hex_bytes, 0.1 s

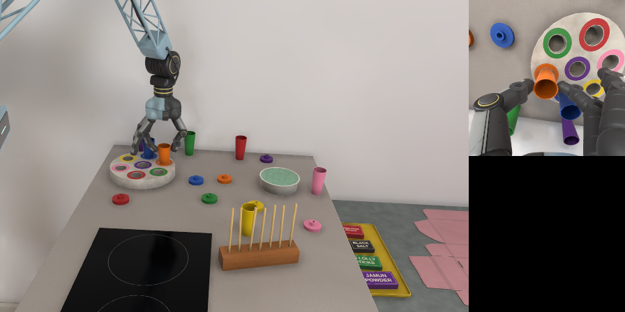R -193 591 1290, 1 100 -1, -99 1 -16, 39, tips 0 -34 175, 30 95 176, 0 28 178, -30 94 176. Camera 687, 3 43 90, 100 -7 0

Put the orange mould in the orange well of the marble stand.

7FF8007F5800800800B878007E48008008227EC8008258008008267F4
